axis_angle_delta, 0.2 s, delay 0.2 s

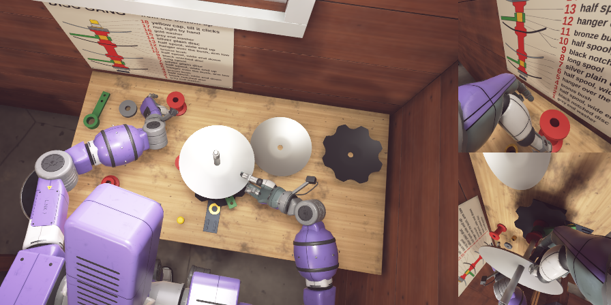R 442 -211 261, 33 93 17, 5 17 -98, 2, tips 16 48 121, 23 64 124, 6 66 124, -10 43 56. L 678 102 123, 49 -28 -82, -50 -87 0, 54, tips 15 0 125, 15 -94 125, 7 -43 74, -10 -41 66. Base. Camera 219 -202 1349, 25 4 -97, 17 -99 0

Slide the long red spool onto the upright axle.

right position: -0.1 0.2 -7.5; rotation: -0.90 0.44 0.01 1.9; gripper: 0.0; thumb: 0.4 2.6 -1.6; index: -0.2 -1.8 -0.7; middle: -0.1 -1.5 -0.5; ring: 0.0 -0.1 0.0
left position: 3.3 -1.9 -3.4; rotation: -0.59 -0.58 0.56 0.7; gripper: 4.4; thumb: 0.0 -0.4 0.0; index: 0.0 0.6 0.0; middle: 0.0 0.0 0.0; ring: 0.0 0.1 0.0
base: 0.0 0.0 0.0
